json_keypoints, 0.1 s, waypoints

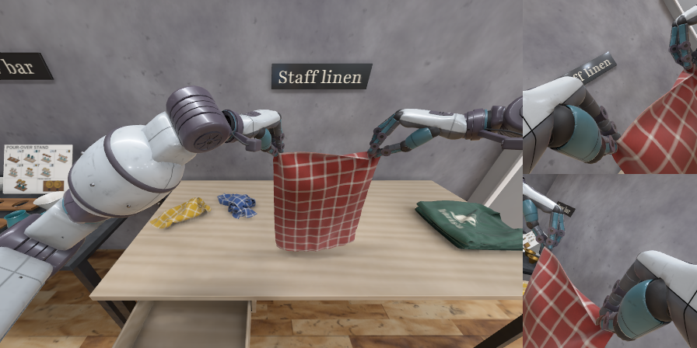R 674 -332 1296, 40 41 -82, 58 58 58, 0, tips 22 51 153, 30 65 155, 6 61 153. L 674 -40 1295, 46 -33 -82, -68 47 -57, 0, tips 20 -56 152, 31 -66 156, 6 -60 153. Base. Head 0 29. Camera 205 0 1474, 88 0 -48, 0 -100 0
{"right": {"points": [625.5, -381.3, 1393.9, 667.9, -337.3, 1290.2, 679.5, -325.8, 1301.7], "thumb": [21.7, 50.9, 153.3], "index": [30.1, 64.6, 155.3], "middle": [6.3, 61.0, 153.3]}, "left": {"points": [618.9, -0.3, 1393.4, 667.1, -35.7, 1288.9, 680.7, -45.0, 1300.2], "thumb": [20.3, -55.6, 152.5], "index": [31.3, -65.8, 155.9], "middle": [5.8, -60.3, 152.7]}, "base": [0.0, 0.0, 0.000], "head": [-0.001, 0.500]}

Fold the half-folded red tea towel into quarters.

{"right": {"points": [625.7, -381.4, 1394.4, 667.9, -337.6, 1290.4, 679.9, -325.7, 1302.4], "thumb": [26.4, 90.0, 133.3], "index": [28.3, 36.8, 141.4], "middle": [7.3, 49.6, 146.7]}, "left": {"points": [619.1, 0.0, 1393.2, 667.4, -35.3, 1288.7, 680.9, -44.7, 1300.0], "thumb": [26.3, -91.5, 133.7], "index": [27.8, -36.0, 141.3], "middle": [6.8, -51.0, 147.5]}, "base": [0.8, 0.0, 0.000], "head": [0.003, 0.505]}
